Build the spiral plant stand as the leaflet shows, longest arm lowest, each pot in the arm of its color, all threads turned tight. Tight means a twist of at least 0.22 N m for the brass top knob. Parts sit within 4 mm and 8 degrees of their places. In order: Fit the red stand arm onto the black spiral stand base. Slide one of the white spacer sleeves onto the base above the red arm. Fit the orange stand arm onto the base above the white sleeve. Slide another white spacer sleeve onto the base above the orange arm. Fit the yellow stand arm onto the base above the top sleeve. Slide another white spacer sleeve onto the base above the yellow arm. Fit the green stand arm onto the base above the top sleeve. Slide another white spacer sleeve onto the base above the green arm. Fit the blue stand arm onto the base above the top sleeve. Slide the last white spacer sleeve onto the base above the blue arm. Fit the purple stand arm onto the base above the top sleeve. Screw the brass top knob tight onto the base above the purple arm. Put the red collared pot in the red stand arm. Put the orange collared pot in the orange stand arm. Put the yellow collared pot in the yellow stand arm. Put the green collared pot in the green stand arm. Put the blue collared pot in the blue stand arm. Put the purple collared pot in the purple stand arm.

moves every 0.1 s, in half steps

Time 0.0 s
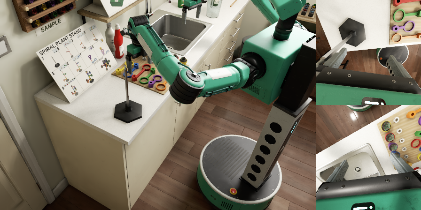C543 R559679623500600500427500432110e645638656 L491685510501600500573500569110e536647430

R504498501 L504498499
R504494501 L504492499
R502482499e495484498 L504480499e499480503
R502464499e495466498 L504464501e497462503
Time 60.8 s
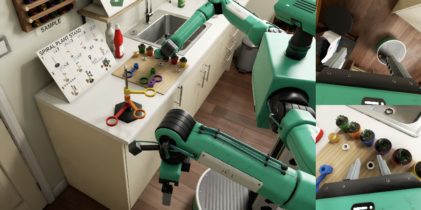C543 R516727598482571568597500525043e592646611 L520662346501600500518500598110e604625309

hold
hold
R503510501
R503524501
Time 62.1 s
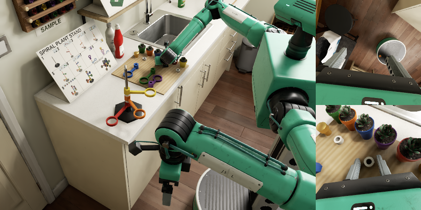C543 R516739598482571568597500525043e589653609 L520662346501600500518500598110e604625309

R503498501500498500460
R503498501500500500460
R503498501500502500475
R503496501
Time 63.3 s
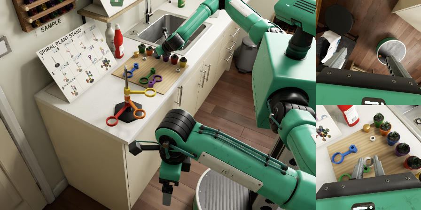C543 R507713582454571554576500564025e596640611 L520662346501600500518500598110e604625309

R452422394500418500500e515464501
R456422393500418500500e515470501
R458422394498420501500e509470497
R459418396498422501500e501470491
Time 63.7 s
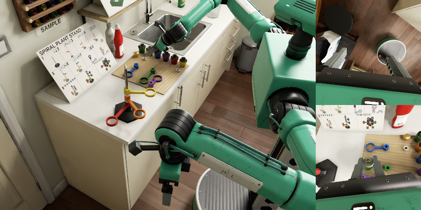C543 R497696560432571520527499596025e599632611 L520662346501600500518500598110e604625309

R462414399498428501500e492464484
R465412402498432501500e486462477
R468408403498436501500e478464474
R469408405498438501500
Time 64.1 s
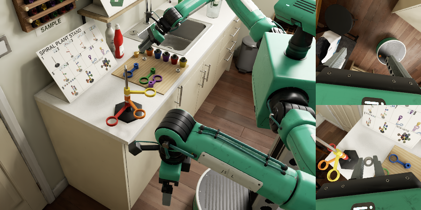C543 R488676536432571480472500596025e596624607 L520662346501600500518500598110e604625309

R468414403500436500500
R467428395500430500500
R466450385498424501500
R466474380498418501500
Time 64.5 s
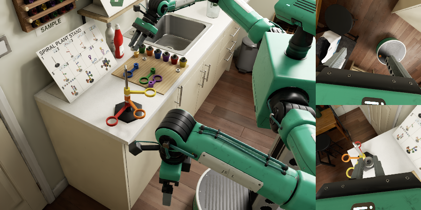C543 R480662513452571449428500569025e583625599 L520662346501600500518500598110e604625309

R470496385499418503500
R476510396499424503500
R485514427498444501500
R493512456500466500500
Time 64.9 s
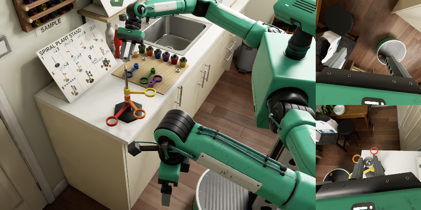C543 R474665494481571432404501528025e564638583 L519663346501600500518500598110e604625309

R500504483501484502500
hold
hold
hold
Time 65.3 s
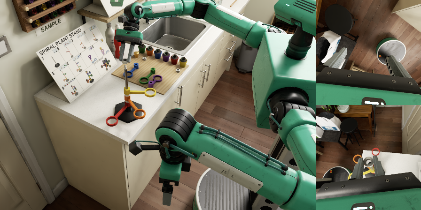C543 R474665493483571431403500524025e562639579 L520662346501600500518500598110e604625309

hold
hold
R503506501
R503512503
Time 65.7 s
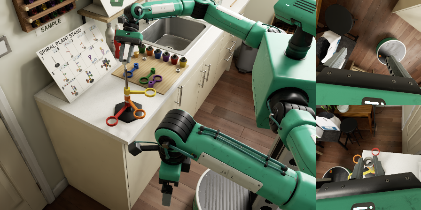C543 R474666492483571432403500524025e561639579 L520662346501600500518500598110e604625309

R503516503
R503520503
R503530503
R503540503
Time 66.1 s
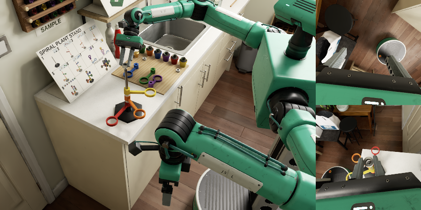C543 R474671492483571432403500524025e561642580 L520662346501600500518500598110e604625309

R503558501e496524499
R503574501
R503588501
R503596501
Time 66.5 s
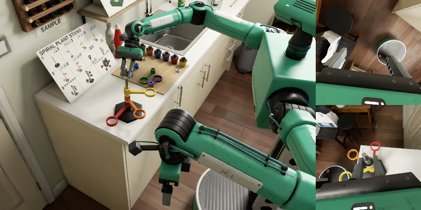C543 R474688493483571432403500524025e561649581 L520662346501600500518500598110e604625309

R503584501
R503564501
R503542501
R503526501
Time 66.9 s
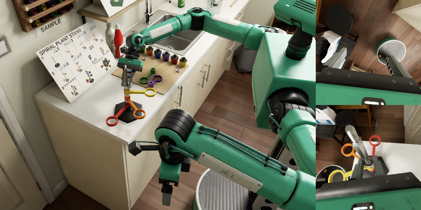C543 R474701493483571432403500524025e561657582 L520662346501600500518500598110e604625309

R503510501
hold
hold
R503498501500500500514
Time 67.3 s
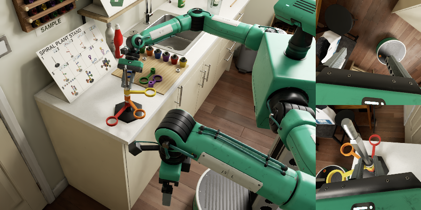C543 R474702493483571432403500524025e561657582 L520662346501600500518500598110e604625309

hold
hold
hold
R503496503
R507488514
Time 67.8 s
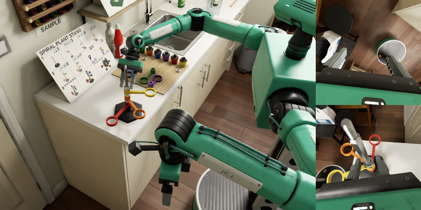C543 R474702493483571432403500524039e561657582 L520662346501600500518500598110e604625309

R511482532500498500500
R523486566502488499500e518498528
R534500596506476500509e523504536
R542524614508466499500e527514535
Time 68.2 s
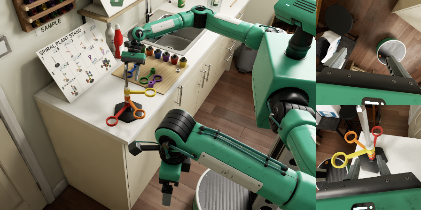C543 R479701508491573432401500512047e566657588 L520663346501600500518500598110e604625309

R548546617510456499500e519524523
R549554621511448500500e514522516
R550554622513444502500
R553548627516434503500
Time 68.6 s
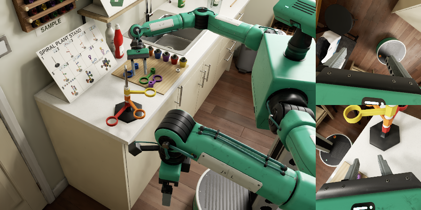C543 R489712533516579440403500475048e570661593 L520663346501600500518500598110e604626310

R554540629517428505500
R553540632515426507500
R550542631514430510500e504496505
R546544626512436511500
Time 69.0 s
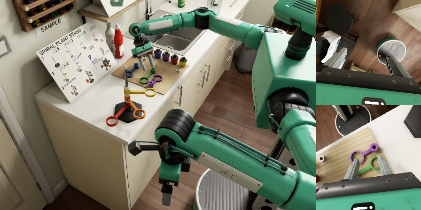C543 R500721560536585462428499430048e572662595 L520662346501600500518500598110e604625309

R540542613510444509500
R530534585508458506500
R518518551506474504500
R509508525503486503500
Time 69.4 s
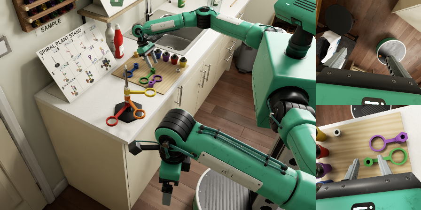C543 R506727575541588476449500414048e575662598 L520662346501600500518500598110e604625309

hold
R503500501
hold
hold
R503508501
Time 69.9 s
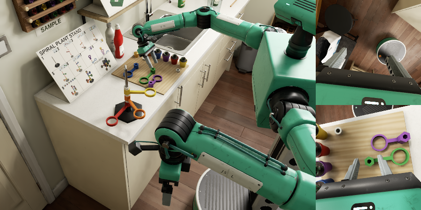C543 R506727576541588477450500413048e575662598 L520662346501600500518500598110e604625309

R502518499
R502534499
R502544499
R503538501
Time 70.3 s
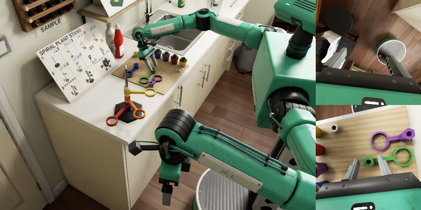C543 R506733576541588477450500413048e574665597 L520662346501600500518500598110e604625309

R503526501
hold
hold
hold
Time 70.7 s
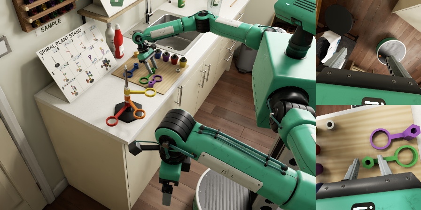C543 R506737576541588477450500413048e574667596 L520662346501600500518500598110e604625309

R503500501
R503500501500500500460
R503500501500500500460
R503500501500500500460
R503500501500500500472
